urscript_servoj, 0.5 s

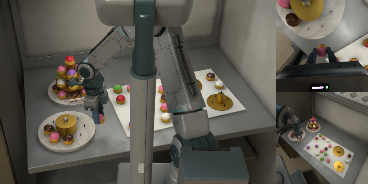R joints -18 37 31 110 -29 46 -8, 408 303 86, -3 -9 -100, 97 -26 0, 33. Torso joints 537. Camera -719 163 1068, 79 0 -61, 0 -100 1
servoj([-0.3216, 0.6406, 0.5364, 1.9249, -0.5072, 0.7991, -0.1417])
rq_move(180)
set_torso([0.537])

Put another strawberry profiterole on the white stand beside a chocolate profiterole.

servoj([-0.4863, 0.7094, 0.5465, 1.7646, -0.4897, 0.8947, -0.0342])
rq_move(188)
